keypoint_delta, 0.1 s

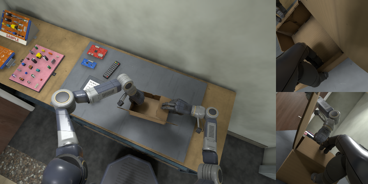R 175 991 296, -67 71 20, -68 -70 20, 62, tips 15 8 125, 24 87 126, 6 85 125, -10 40 66, -21 39 59. L -23 1039 354, -26 96 11, -89 -28 36, 4, tips 14 -33 124, 17 -52 124, 2 -52 123, -10 -43 56, -22 -42 51. Base. Camera 1949, 0 93 38, 100 0 0

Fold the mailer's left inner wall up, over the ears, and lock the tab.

R490499505512508495501507499t500500500i500500500m500502500r500500500l500500500 L499512502502500499493498503t506461481i503516493m503513493r500500500l500500500 B500500500
